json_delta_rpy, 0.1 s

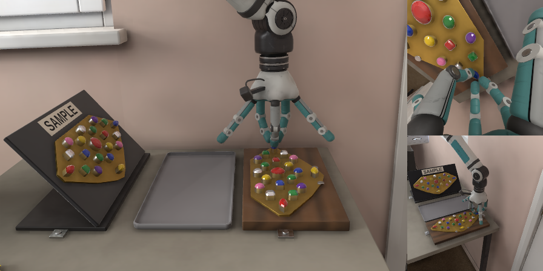R 678 308 794, 0 0 -100, 3 100 0, 14, tips 0 -15 147, 111 -36 131, 9 12 147, -9 12 147, -111 -36 131. Base. Camera 598 -587 1100, -8 95 -31, 100 6 -5

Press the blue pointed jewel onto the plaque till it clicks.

{"arm": {"grip": 0.05, "thumb": {"thumb_x": 0.0, "thumb_y": 3.3, "thumb_z": -1.6}, "index": {"index_x": -2.8, "index_y": 0.7, "index_z": 2.3}, "middle": {"middle_x": -1.8, "middle_y": -3.0, "middle_z": -0.8}, "ring": {"ring_x": 2.4, "ring_y": -3.2, "ring_z": -1.0}, "little": {"little_x": 3.0, "little_y": 0.5, "little_z": 2.5}}}
